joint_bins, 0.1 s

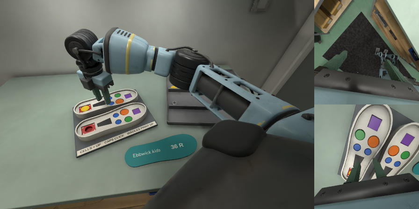R joints 115 22 -75 69 -99 101 113, 624 -158 73, 0 0 -100, -93 -37 0, 36. L joints 38 121 14 99 125 -106 15, 359 480 320, 0 0 -100, 0 -100 0, 110. Torso joints 376. Base. Head -41 44. Camera 187 -55 422, 54 -48 -69, -66 -75 0

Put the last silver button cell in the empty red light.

126 142 129 143 131 131 122 83 128 128 128 128 128 128 128 255 128 128 128 128 128 128
